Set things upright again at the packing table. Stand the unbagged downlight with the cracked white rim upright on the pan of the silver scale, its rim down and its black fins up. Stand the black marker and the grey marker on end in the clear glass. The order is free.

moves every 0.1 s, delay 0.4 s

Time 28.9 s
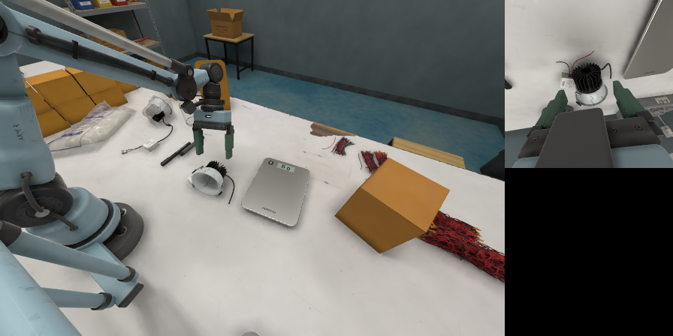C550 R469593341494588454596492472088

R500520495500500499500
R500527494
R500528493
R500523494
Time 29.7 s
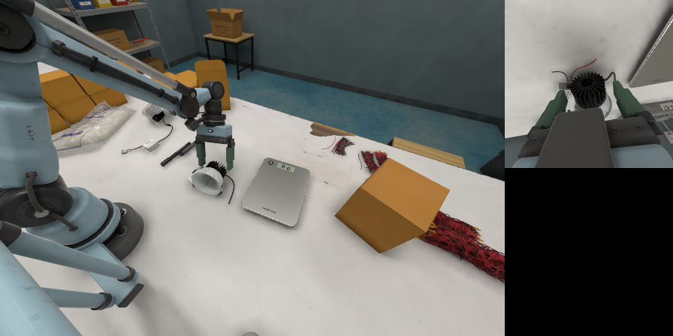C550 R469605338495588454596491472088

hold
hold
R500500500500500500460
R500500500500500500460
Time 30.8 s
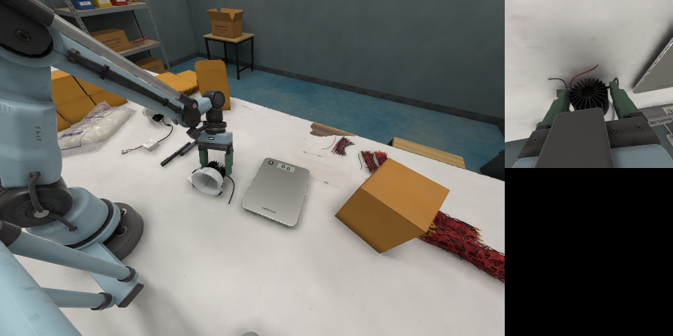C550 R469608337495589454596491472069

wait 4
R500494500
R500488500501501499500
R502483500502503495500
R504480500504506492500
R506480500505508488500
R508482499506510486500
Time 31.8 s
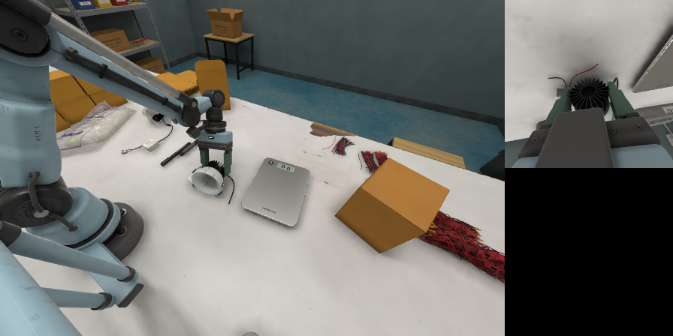C550 R469606337495589454596491472068

R510484499507511484500
R511485498507511484500
R512485498507511484500
R513487497507510485500
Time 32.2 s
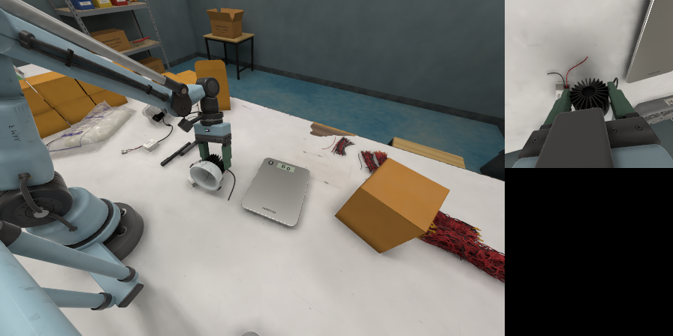C550 R472599337505592461590478461068

R515488497507510485500
R516489496507511484500
R517489496507511484500
R517490496507510485500
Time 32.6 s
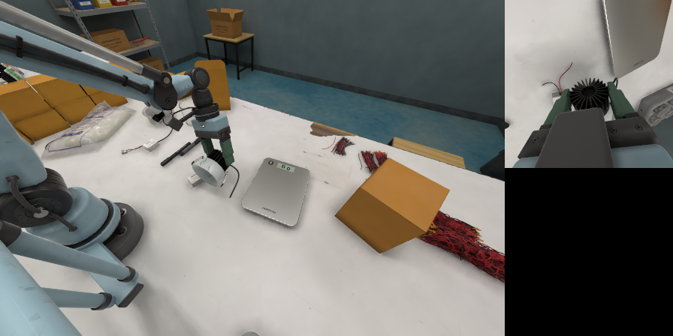C550 R476593336520593468576465445068

R517491495507510485500
R517492495507511484500
R518492494507511484500
R518492494507511484500
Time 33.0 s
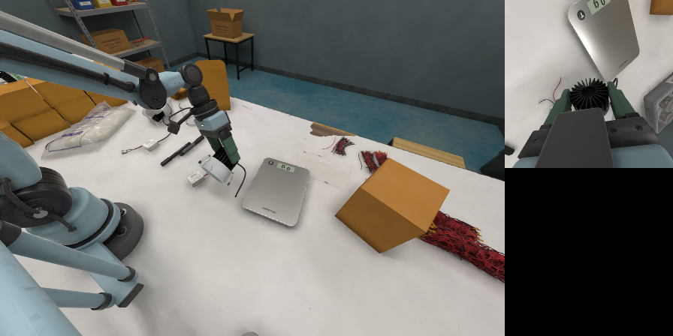C550 R483589335536589474557456431068

R518493494507511484500
R518493494507511484500
R518493494507510485500
R518493494507510485500
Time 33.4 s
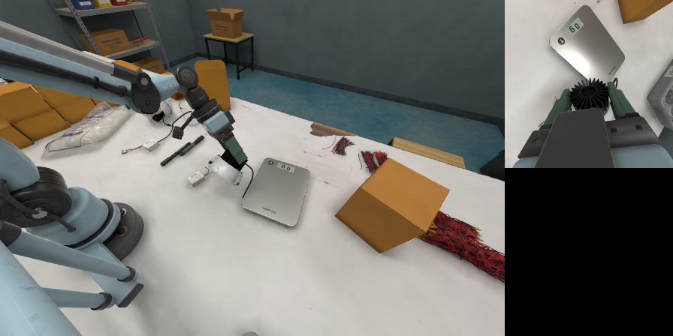C550 R490586332550583475538453420068

R518493494507511484500
R517493493507511484500
R517493493507511484500
R517493492508511485500
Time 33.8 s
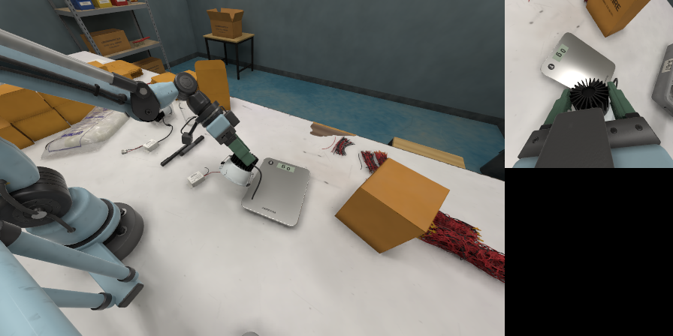C550 R498583330565571474512457411068

R517493492508511484500
R517494492507511484500
R517495493507511484500
R517496492507511485500
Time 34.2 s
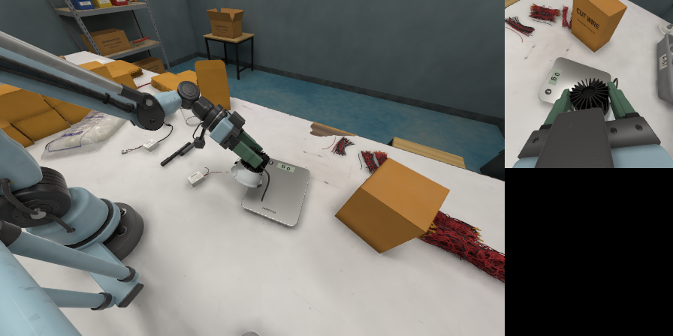C550 R504581327575560470491465407068

R516499492507511485500
R515502492507510485500
R514506493506509486500
R511510494505508489500
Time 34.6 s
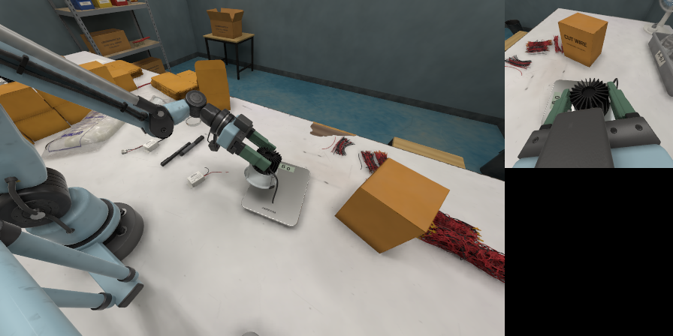C550 R512578324581545464470479407068

R506512496503505493500
R503512498502503496500
R501507499
R500503500
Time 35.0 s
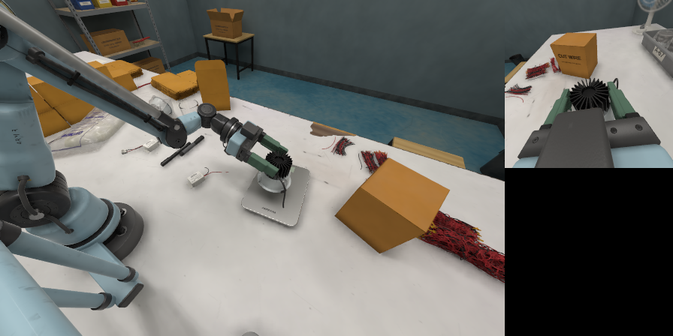C550 R518581320584531455454497412068

hold
hold
hold
R500505500
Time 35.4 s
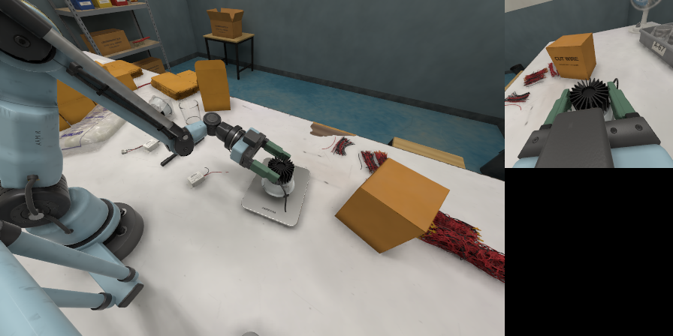C550 R519584320583529453451500413068

R501511500
R501517501500499500500
R501519501
R500517500
R500512500
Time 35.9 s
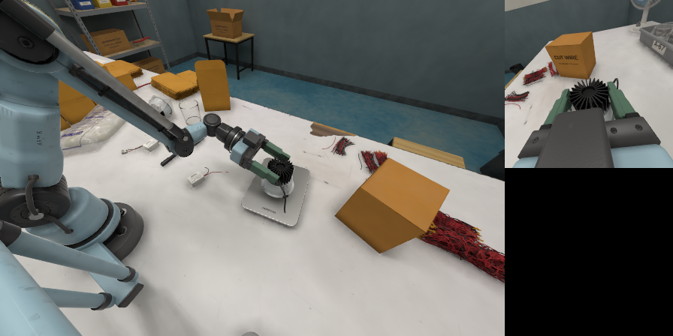C550 R519586320584529453451500413068

R500507500
R500504500
hold
hold
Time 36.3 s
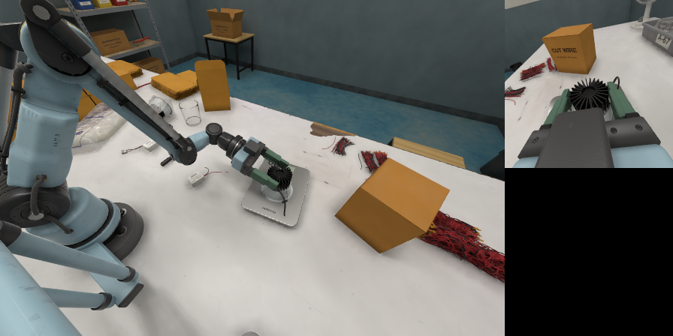C550 R519593320584529454452500412068

hold
R500500500
R500501500501500500500
R500502500
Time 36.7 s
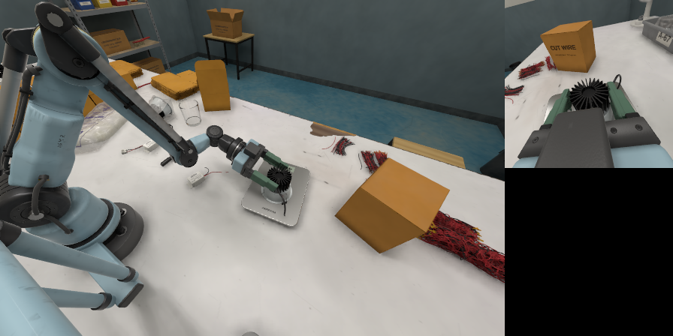C550 R519594320584529454452500412068

R500500500500500500500
hold
hold
hold
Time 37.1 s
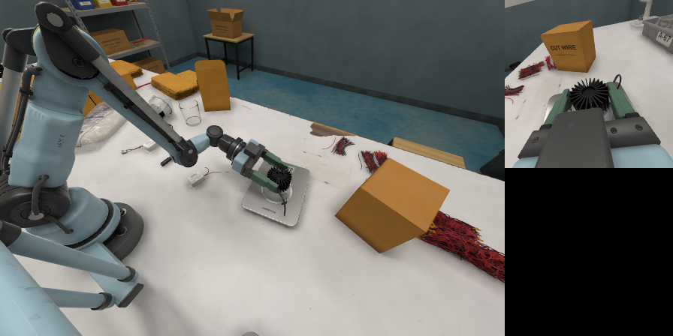C550 R519594320584529454452500412068

hold
hold
R500500500501500500520
hold
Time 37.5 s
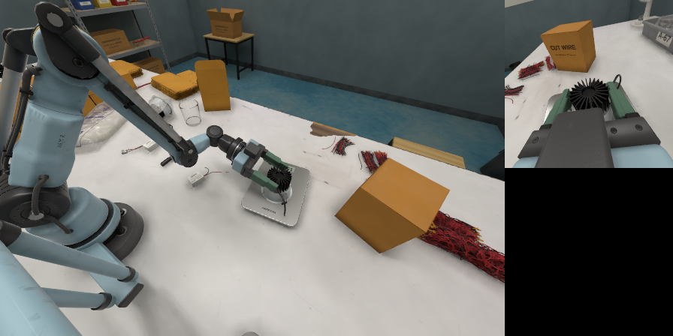C550 R519594320584529454452500412068

hold
hold
hold
hold
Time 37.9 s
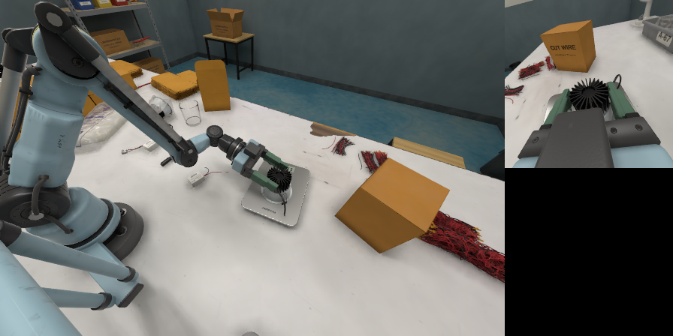C550 R519594320584529454452500412068

hold
hold
hold
hold
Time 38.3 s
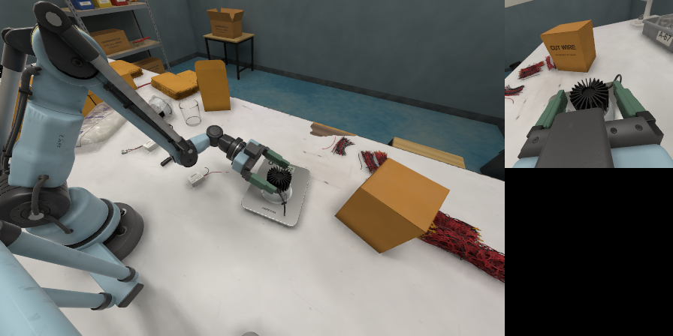C550 R519594320584530454452500412088

R496495502
R492489505500500501500
R487484510499498504500
R484482515498495507500
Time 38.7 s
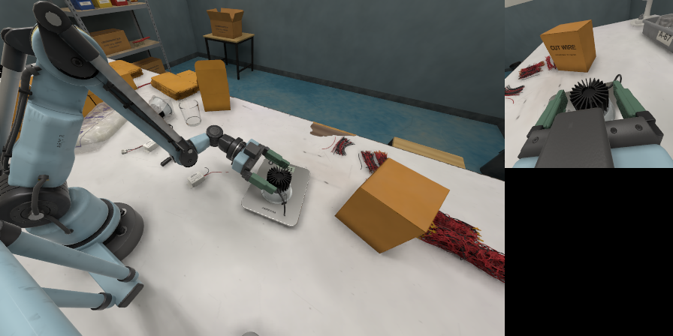C550 R519594320584530454452500412088

R481483519497491510500
R480487521496489513500
R479491523496488515500
R480494524496488515500
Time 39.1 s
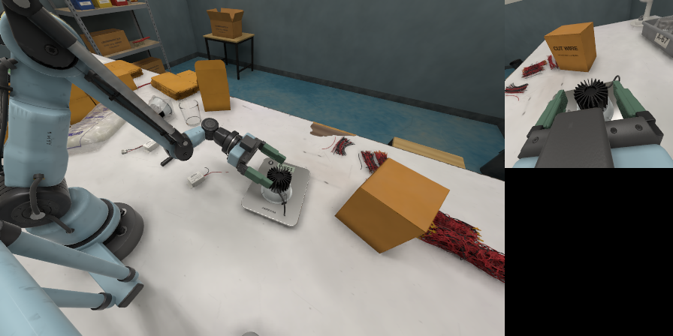C550 R514588324583533456455497411088

R479497525496488515500
R479498524495488516500
R479500524496488516500
R479501524496488515500
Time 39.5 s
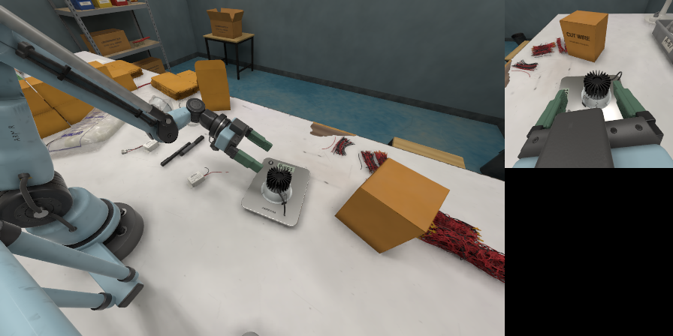C550 R506584333582548468471485405088

R479502524496488515500
R479503524496488515500
R478504524496488516500
R477504524496488516500
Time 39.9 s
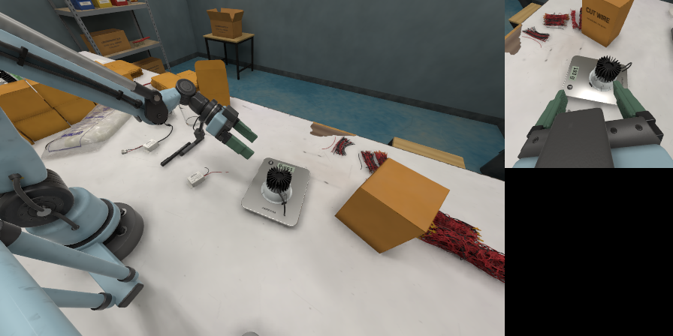C550 R497584343574564478492475404088

R477504524496489515500
R477504523496489515500
R477504522496488515500
R476504522496488516500
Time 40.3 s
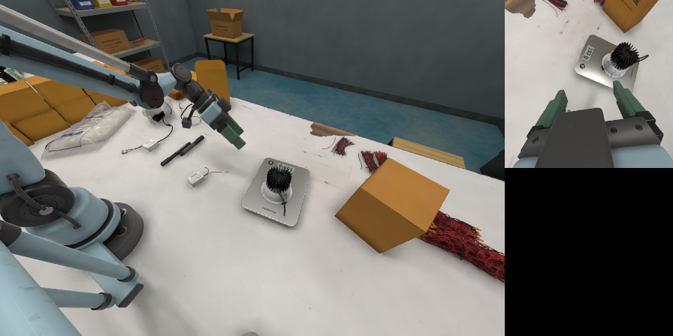C550 R488585353561578485515470406088

R475504522496488516500
R475504521496488516500
R474504520496488515500
R474504520496488515500
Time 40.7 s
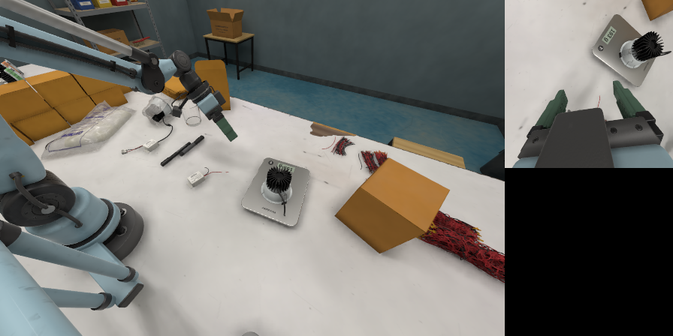C550 R479587362545589489537470412088

R474504520495488516500
R474504519496488516500
R473505518496489515500
R473506518496489515500
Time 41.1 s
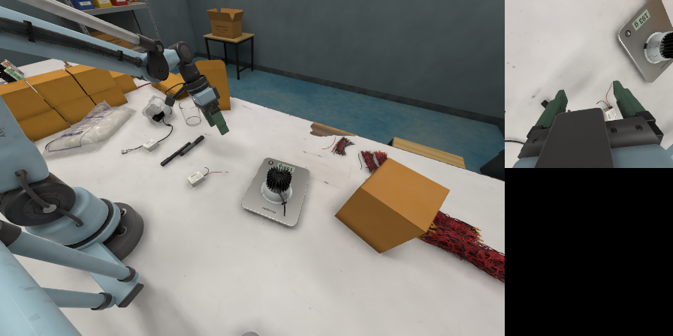C550 R468588371527596490557476422088

R473508517496488516500
R473510516496488515500
R475514514497490513500
R478517513497493510500
